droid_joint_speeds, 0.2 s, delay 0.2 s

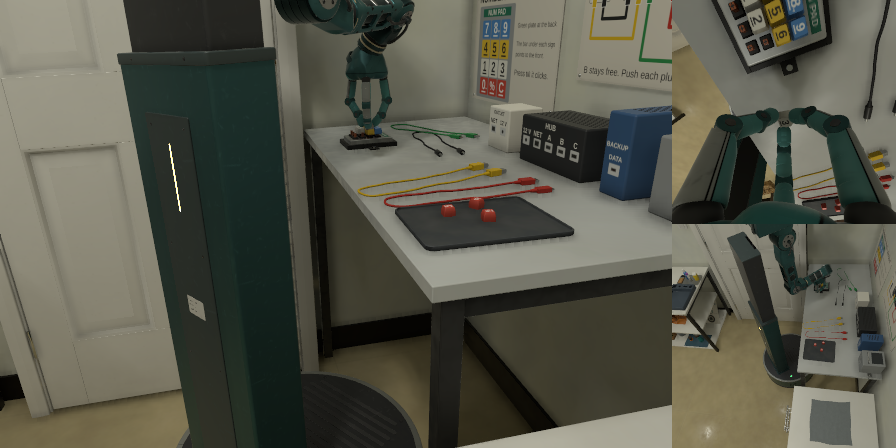R joints -4 -1 94 39 -94 91, 365 89 78, -1 -1 -100, 11 -99 1, 15, tips 0 -16 153, 13 8 152, -14 8 152. Torso joints 837. Base. Camera -521 -652 269, 67 65 -36, 68 -73 -4

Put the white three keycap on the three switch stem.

[-0.20, 0.31, -0.56, 0.00, 0.32, 0.00, 1.00, 0.000, 0.000, 0.000, 0.000, 0.000, 0.000, 0.000, 0.000, 0.000, 0.000, 0.000, 0.000, 0.00]
